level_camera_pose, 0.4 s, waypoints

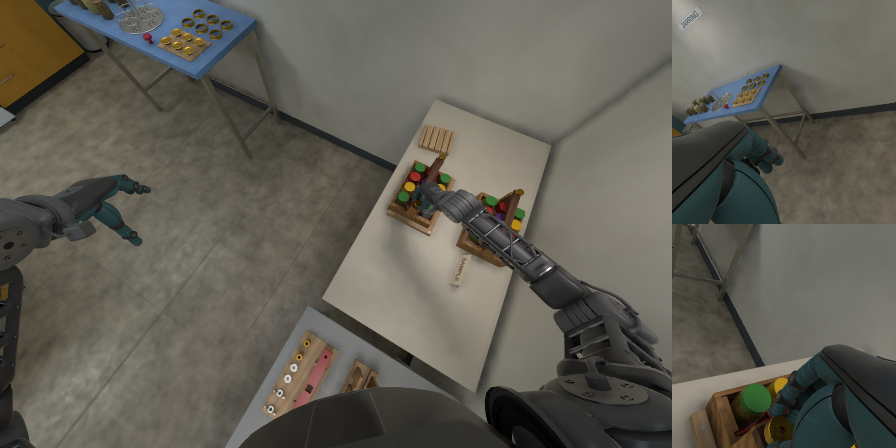R 313 767 360, -1 100 0, -13 0 99, 18, tips 14 30 124, 25 63 126, 6 63 125, -10 42 56. L -411 432 178, 0 100 0, 18 0 -98, 96, tips 15 12 123, 21 -106 124, 4 -106 125, -13 -107 122. Base. Camera 1722, 0 94 34, 100 0 0
R578692340499600500487500599018t500500500i500500500m500500500r500500500 L397608294500600500518500402096t500500500i500500500m500500500r500500500 B500500500

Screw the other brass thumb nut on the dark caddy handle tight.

R579692340500600500564500577004t504520494i497488496m500492497r500501499
